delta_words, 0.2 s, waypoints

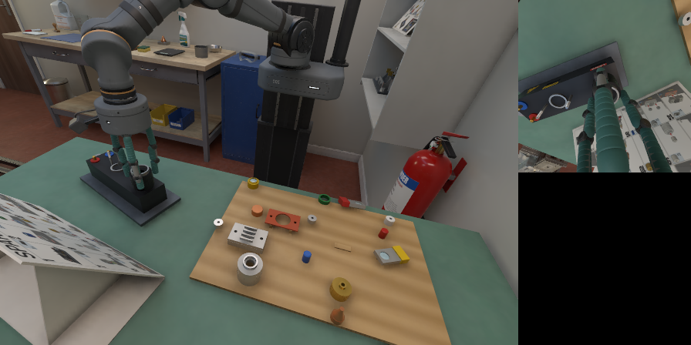R -274 402 498, 0 100 0, 98 0 -21, 61. Base. Camera 507, 5 60 80, 100 -8 0

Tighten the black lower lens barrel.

R right 1 ccw 26 open 1 B500500500
